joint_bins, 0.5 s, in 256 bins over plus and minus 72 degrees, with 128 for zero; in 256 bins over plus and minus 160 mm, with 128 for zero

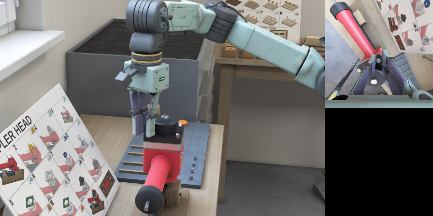R joints 25 111 -84 82 -69 98 15, 751 183 201, 0 0 -100, 70 -71 0, 15. Torso joints 601. Base. Camera 842 1219 628, -11 -93 -34, -99 11 3

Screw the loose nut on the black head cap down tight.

128 126 130 129 126 129 105 16 128 128 128 128
